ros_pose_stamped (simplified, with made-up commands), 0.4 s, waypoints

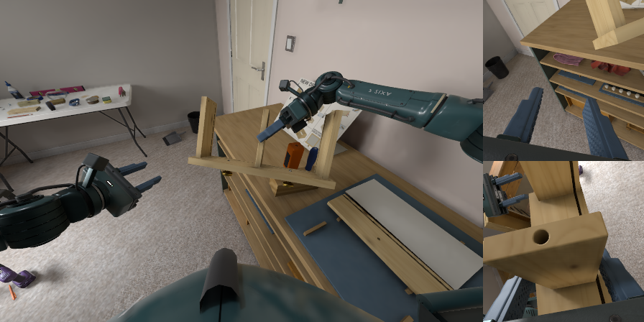R 499 -102 286, -15 80 -57, 78 -26 -57, 66. L 438 213 232, 83 -39 -40, -55 -68 -48, 45. Base. Head -5 42. Camera 113 -7 551, 74 -7 -67, -9 -100 0
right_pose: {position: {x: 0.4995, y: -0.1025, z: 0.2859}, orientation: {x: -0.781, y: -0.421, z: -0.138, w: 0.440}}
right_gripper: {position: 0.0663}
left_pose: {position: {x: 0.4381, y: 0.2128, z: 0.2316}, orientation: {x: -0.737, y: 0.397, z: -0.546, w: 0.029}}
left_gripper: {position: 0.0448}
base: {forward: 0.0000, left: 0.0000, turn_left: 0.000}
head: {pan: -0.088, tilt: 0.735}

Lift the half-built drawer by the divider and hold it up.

right_pose: {position: {x: 0.4992, y: -0.1036, z: 0.2882}, orientation: {x: -0.780, y: -0.417, z: -0.134, w: 0.447}}
right_gripper: {position: 0.0567}
left_pose: {position: {x: 0.4538, y: 0.1348, z: 0.2615}, orientation: {x: -0.815, y: 0.371, z: -0.445, w: -0.032}}
head: {pan: -0.090, tilt: 0.735}
